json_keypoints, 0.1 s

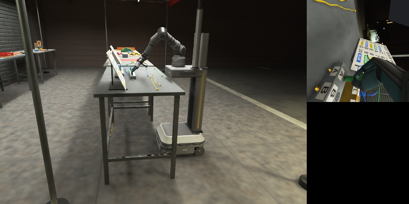R 521 22 889, 61 -2 -79, 23 96 15, 0, tips 10 31 103, 13 48 105, 6 37 58. Base. Camera 621 1943 1203, -15 -94 -31, -99 15 2
{"arm": {"points": [447.2, 24.5, 983.9, 518.2, 12.4, 887.4, 522.9, 31.7, 890.5], "thumb": [10.4, 31.1, 103.3], "index": [13.3, 47.9, 105.4], "middle": [5.6, 37.1, 57.5]}, "base": [0.0, 0.0, 0.000]}

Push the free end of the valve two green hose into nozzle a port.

{"arm": {"points": [448.2, 24.3, 980.1, 518.7, 12.0, 883.3, 523.4, 31.2, 886.4], "thumb": [13.4, 36.1, 102.3], "index": [14.3, 40.9, 103.4], "middle": [5.6, 37.0, 58.1]}}
